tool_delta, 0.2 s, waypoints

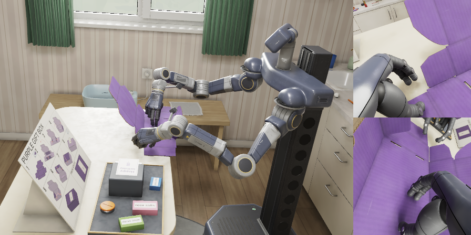R -37 889 1828, -1 100 0, -21 0 -98, 49, tips 15 15 124, 23 79 126, 6 79 125, -10 40 66, -21 39 60. L -77 875 1561, -12 88 47, 99 16 -5, 39, tips 15 -20 124, 24 -74 125, 7 -74 126, -10 -40 66, -22 -40 59. Base. Camera 1747, 3 43 90, 100 -7 0

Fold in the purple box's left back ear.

R501500517500501500485t502506500i500501500m500500501r500500500l500500500 L510482527499503489499t500500500i500500500m500500500r500500500l500500500 B500500500
